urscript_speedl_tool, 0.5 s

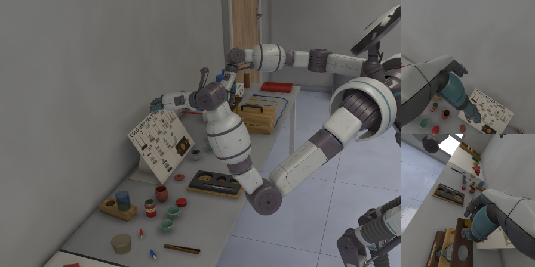R 67 910 1999, -1 100 0, -60 0 -80, 35, tips 21 30 153, 34 85 155, 9 86 155. L -169 670 1535, -20 49 85, 97 1 23, 119, tips 21 14 152, 30 -130 154, 6 -130 154. Base. Camera 1189, -4 47 88, 100 8 0

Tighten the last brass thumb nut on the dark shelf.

speedl(in_tool([0.001, -0.001, 0.002, 0.01, 0.00, 0.06]), a=5) # right
rq_move(199) # right
set_thumb([0.000, 0.008, 0.000]) # right
set_index([0.000, -0.009, 0.000]) # right
set_middle([0.000, -0.013, 0.000]) # right
speedl(in_tool([0.000, 0.000, 0.000, 0.00, 0.00, 0.00]), a=5) # left
rq_move(0) # left
set_thumb([0.000, 0.000, 0.000]) # left
set_index([0.000, 0.000, 0.000]) # left
set_middle([0.000, 0.000, 0.000]) # left
set_base([0.000, 0.000, 0.000])
